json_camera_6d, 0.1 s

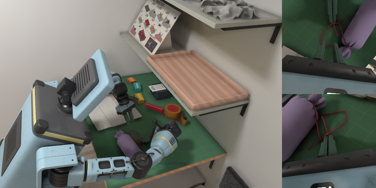R 15 270 1388, -78 37 51, 27 -54 80, 2. L -62 163 1393, 28 91 31, -63 41 -66, 22. Base. Camera 1861, 7 -81 -58
{"right": {"position": [0.015, 0.270, 1.388], "rotation": [-0.569, -0.757, -0.322, 0.268, -0.540, 0.798], "gripper": 0.002}, "left": {"position": [-0.062, 0.163, 1.393], "rotation": [0.726, 0.009, -0.688, -0.629, 0.414, -0.658], "gripper": 0.022}, "base": [0.000, 0.000, 0.000]}

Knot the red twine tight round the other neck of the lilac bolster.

{"right": {"position": [0.015, 0.270, 1.388], "rotation": [-0.569, -0.757, -0.322, 0.268, -0.540, 0.798], "gripper": 0.000}, "left": {"position": [-0.058, 0.178, 1.387], "rotation": [0.787, 0.010, -0.617, -0.556, 0.444, -0.702], "gripper": 0.018}, "base": [0.000, 0.000, 0.000]}
